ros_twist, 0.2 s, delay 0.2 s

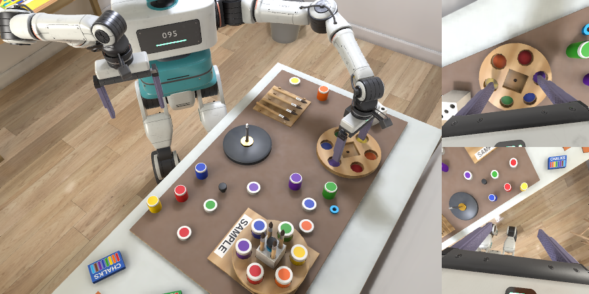R 419 -136 1056, 0 0 -100, 0 -100 0, 128. L 538 499 804, 0 0 -100, 46 -89 0, 121. Base. Camera 1188 -25 1790, -61 9 -79, 22 97 -6

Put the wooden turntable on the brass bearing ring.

right_twist: {linear: {x: 0.000, y: 0.000, z: 0.000}, angular: {x: 0.00, y: 0.00, z: 0.00}}
right_gripper: {position: 0.128}
left_twist: {linear: {x: 0.001, y: -0.001, z: -0.012}, angular: {x: 0.00, y: 0.00, z: 0.00}}
left_gripper: {position: 0.121}
cmd_vel: {linear: {x: 0.000, y: 0.000}, angular: {z: 0.00}}
